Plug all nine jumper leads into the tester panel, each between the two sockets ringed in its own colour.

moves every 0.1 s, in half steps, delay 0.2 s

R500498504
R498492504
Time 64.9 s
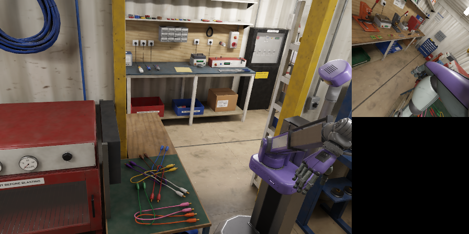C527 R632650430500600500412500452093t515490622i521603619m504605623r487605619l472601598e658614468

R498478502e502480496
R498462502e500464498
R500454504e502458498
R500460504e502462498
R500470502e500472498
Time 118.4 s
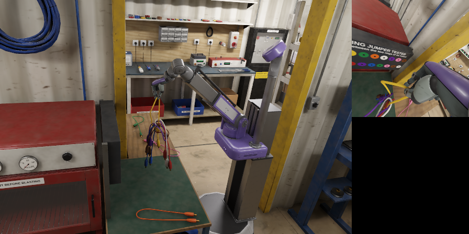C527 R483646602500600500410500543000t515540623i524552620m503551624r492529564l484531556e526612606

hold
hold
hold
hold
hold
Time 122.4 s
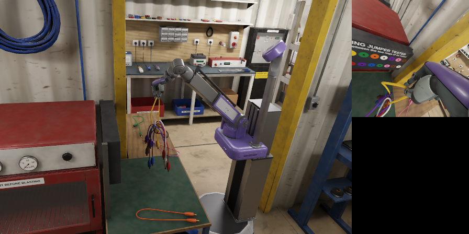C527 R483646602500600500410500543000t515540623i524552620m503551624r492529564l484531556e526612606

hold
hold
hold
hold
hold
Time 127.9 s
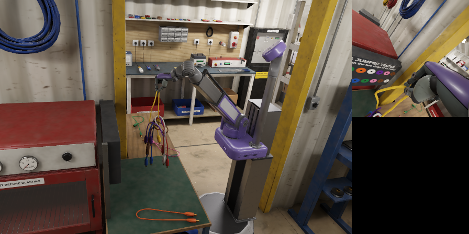C527 R483636602472595513414469541000t516543622i524552620m507551624r492529564l483531556e537612601

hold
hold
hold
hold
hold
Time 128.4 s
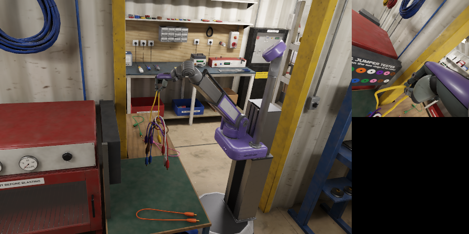C527 R483636602472595513414469541000t516543622i524552620m507551624r492529564l483531556e537612601

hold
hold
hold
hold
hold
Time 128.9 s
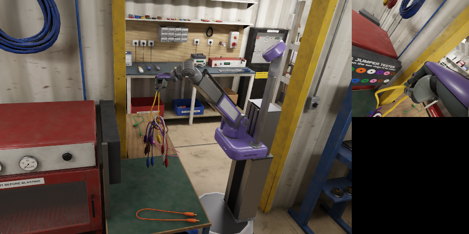C527 R483636602472595513414469541000t516543622i524552620m507551624r492529564l483531556e537612601

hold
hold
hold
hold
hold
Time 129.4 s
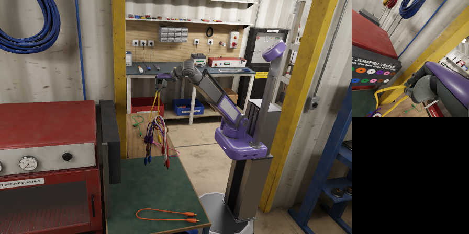C527 R483636602472595513414469541000t516543622i524552620m507551624r492529564l483531556e537612601

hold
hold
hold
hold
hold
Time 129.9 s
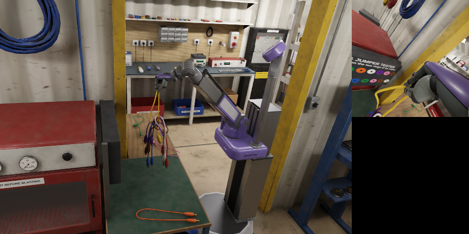C527 R483636602472595513414469541000t516543622i524552620m507551624r492529564l483531556e537612601

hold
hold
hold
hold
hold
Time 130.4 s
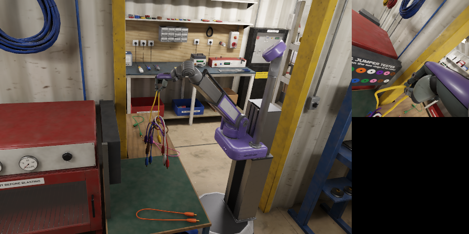C527 R483636602472595513414469541000t516543622i524552620m507551624r492529564l483531556e537612601

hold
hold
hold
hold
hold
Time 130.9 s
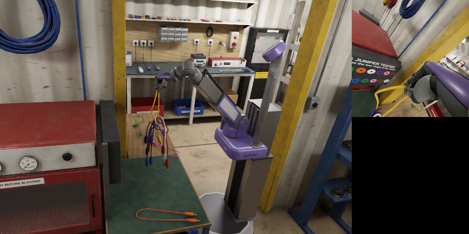C527 R483636602472595513414469541000t516543622i524552620m507551624r492529564l483531556e537612601

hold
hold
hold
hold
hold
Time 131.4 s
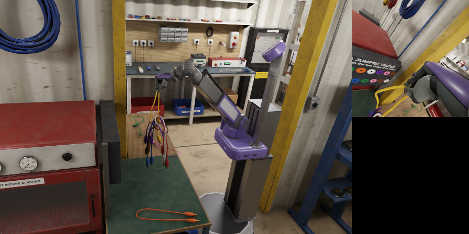C527 R483636602472595513414469541000t516543622i524552620m507551624r492529564l483531556e537612601

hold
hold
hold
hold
R502496502
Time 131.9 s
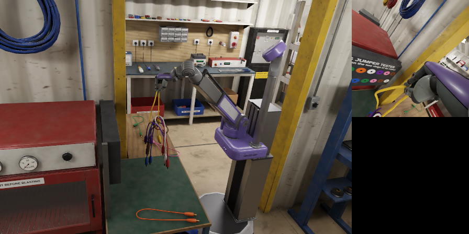C527 R483636602472595513414469541000t516543622i524552620m507551624r492529564l483531556e537612601

R502496498500498500500
R501496490500496500500
R498498482500494498500
R497502470498492498500
R494504462498490496500
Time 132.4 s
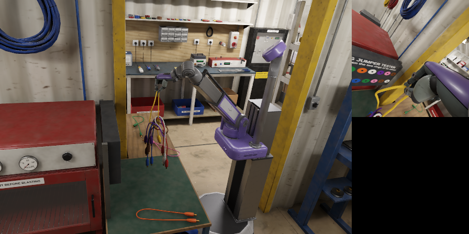C527 R483636600472595513413469540000t516543622i524552620m507551624r492529564l483531556e537613599

R493508452498488496500
R491512445497486494500
R490520439497482492500
R490526437497480490500
R488534443495480488500
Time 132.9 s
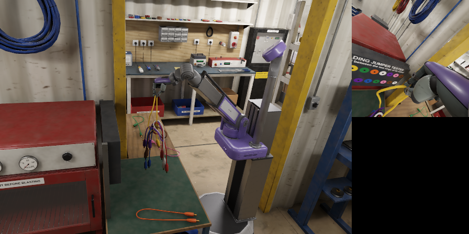C527 R481640588475596509409473531000t516543622i524552620m507551624r492529564l483531556e534614591

R491540453495480488500
R493548469497482486500
R496554482496484484500
R498558502496486482500
R502562518496488480500
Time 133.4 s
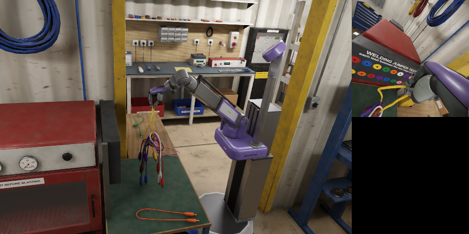C527 R478651574484599503403484516000t516543622i524552620m507551624r492529564l483531556e528621587

R504566538496490480500
R507568554498492482500
R510570565498494482500
R513570573498496482500
R512572579498498484500
